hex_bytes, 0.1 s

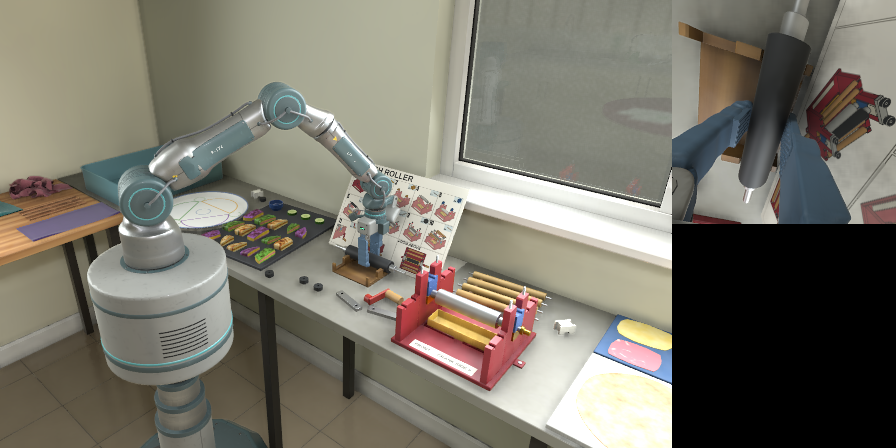R 117 810 1446, 0 100 0, 65 0 76, 38. Base. Camera 838, 0 43 90, 100 0 0

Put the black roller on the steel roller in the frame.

8037F57CD800800800B6C800800800
